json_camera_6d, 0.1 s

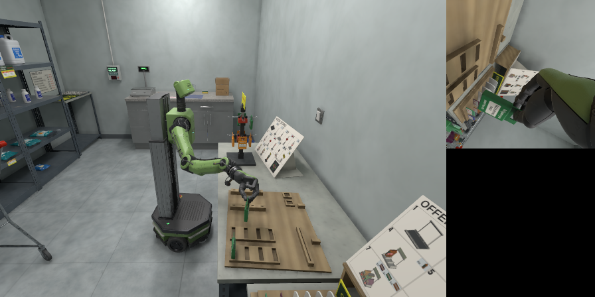R 101 200 891, -13 52 -85, 99 5 -12, 0, tips 15 38 124, 24 51 125, 6 51 125, -10 43 56. Base. Camera 1579, 1 -91 -42
{"arm": {"position": [0.101, 0.200, 0.891], "rotation": [0.017, 0.853, 0.522, 0.992, 0.051, -0.117], "gripper": 0.000, "thumb": [0.015, 0.038, 0.124], "index": [0.024, 0.051, 0.125], "middle": [0.006, 0.051, 0.125], "ring": [-0.010, 0.043, 0.056]}, "base": [0.000, 0.000, 0.000]}

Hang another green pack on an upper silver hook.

{"arm": {"position": [0.102, 0.209, 0.896], "rotation": [0.017, 0.853, 0.522, 0.992, 0.051, -0.115], "gripper": 0.000, "thumb": [0.014, 0.046, 0.121], "index": [0.023, 0.049, 0.124], "middle": [0.006, 0.046, 0.122], "ring": [-0.010, 0.043, 0.056]}, "base": [0.000, 0.000, 0.000]}
